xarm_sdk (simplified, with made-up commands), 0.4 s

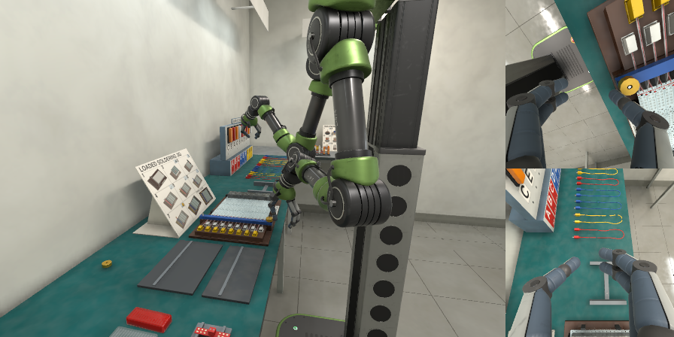R 448 -564 310, -1 -62 -78, -100 -7 7, 27, tips 0 -23 146, 12 21 146, -12 21 146. L 213 -8 61, 0 -1 -100, 86 -51 0, 59, tips 0 37 145, 12 -39 147, -12 -39 147. Base. Camera 141 905 481, 20 -95 -24, -98 -20 0
right.set_servo_cartesian([448.3, -564.1, 309.8, 175.1, -38.3, -82.8])
right.set_gripper_position(181)
right.move_thumb(0.0, -22.7, 145.7)
right.move_index(11.5, 21.4, 146.5)
right.move_middle(-11.5, 21.2, 146.2)
left.set_servo_cartesian([213.2, -7.8, 60.5, 180.0, 0.4, 59.2])
left.set_gripper_position(401)
left.move_thumb(0.0, 37.2, 145.2)
left.move_index(11.5, -39.4, 146.8)
left.move_middle(-11.5, -39.4, 146.6)
base.move(0.0, 0.0, 0.0)

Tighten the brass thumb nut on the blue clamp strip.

right.set_servo_cartesian([448.8, -563.9, 309.7, 175.0, -38.3, -82.8])
right.set_gripper_position(182)
right.move_index(11.5, 21.2, 146.4)
right.move_middle(-11.5, 21.3, 146.1)
left.set_servo_cartesian([224.7, -39.1, 62.1, 179.9, -0.5, 77.8])
left.set_gripper_position(280)
left.move_thumb(0.0, 26.2, 143.6)
left.move_index(11.5, -29.4, 145.7)
left.move_middle(-11.5, -30.1, 145.5)
base.move(0.0, -0.1, 0.0)
